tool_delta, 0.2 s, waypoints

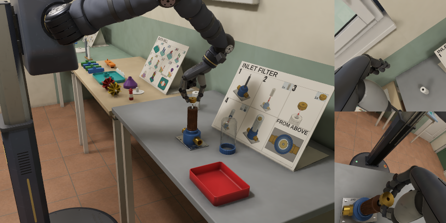R 91 414 1145, 0 100 0, -100 0 5, 21, tips 15 28 124, 24 65 126, 6 64 125, -10 43 57, -22 42 51. L 47 0 1405, 0 100 0, -87 0 -49, 96, tips 15 12 123, 21 -106 124, 4 -106 125, -13 -107 122, -28 -104 102. Camera 595, 0 38 93, 100 1 0

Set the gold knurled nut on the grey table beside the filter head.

R519504492500500531485t502515496i498490497m500495498r500501499l500500500 L500501500500500500500
